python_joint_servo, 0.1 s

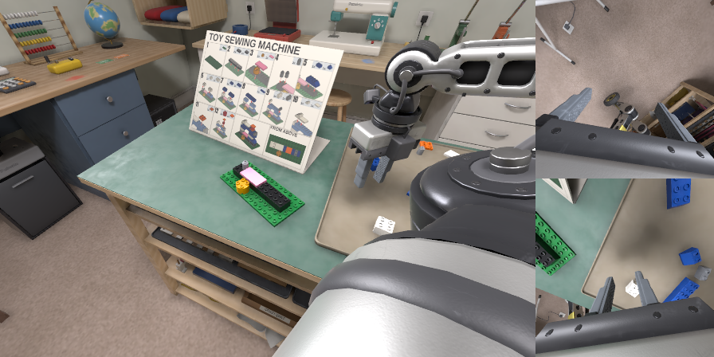R joints 67 127 -73 133 -81 80 35, 187 -456 92, 0 0 -100, -47 -88 0, 36. L joints 96 100 -85 113 -87 100 -120, 300 471 123, 0 0 -100, 72 -69 0, 110. Torso joints 327. Base. Head -47 42. Camera 97 -61 407, 51 -54 -67, -73 -68 0
right.servo_j([1.172, 2.211, -1.275, 2.313, -1.413, 1.390, 0.612])
right.gripper.move(0.036)
left.servo_j([1.679, 1.738, -1.490, 1.974, -1.514, 1.748, -2.096])
left.gripper.move(0.110)
torso.move(0.327)
base.move(0.000, 0.000, 0.000)
head.move(-0.820, 0.734)

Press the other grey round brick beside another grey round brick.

right.servo_j([1.214, 2.310, -1.367, 2.202, -1.411, 1.381, 0.303])
left.servo_j([1.677, 1.737, -1.492, 1.974, -1.515, 1.746, -2.095])
torso.move(0.328)
